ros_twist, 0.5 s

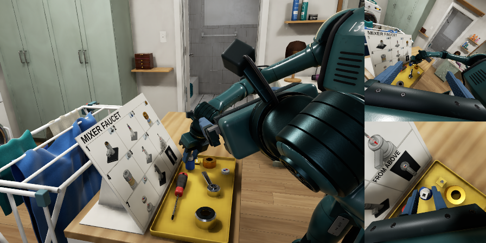R 517 -124 57, 32 -27 -91, -62 -78 1, 33. L 339 283 381, 34 -92 -19, -86 -39 33, 110. Base. Camera 332 667 508, 24 -90 -36, -97 -24 -3

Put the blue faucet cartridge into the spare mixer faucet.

right_twist: {linear: {x: -0.017, y: -0.185, z: 0.111}, angular: {x: 0.00, y: -0.01, z: 0.54}}
right_gripper: {position: 0.000}
left_twist: {linear: {x: 0.000, y: 0.000, z: 0.000}, angular: {x: 0.00, y: 0.00, z: 0.00}}
left_gripper: {position: 0.110}
cmd_vel: {linear: {x: 0.000, y: 0.000}, angular: {z: 0.000}}
